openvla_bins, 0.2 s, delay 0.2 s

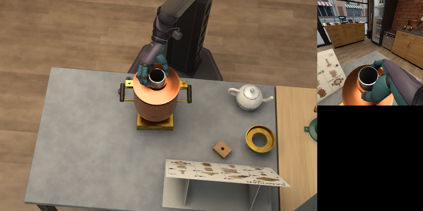R -7 -96 1697, 25 80 54, -87 43 -25, 66, tips 14 7 124, 24 88 125, 7 89 125, -11 43 56, -22 42 51. Base. Camera 2571, 3 -43 -90

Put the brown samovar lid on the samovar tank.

128 130 132 128 128 128 136 128 128 128 128 128 128 128 128 128 128 128 128 128 128 128 128 128 128
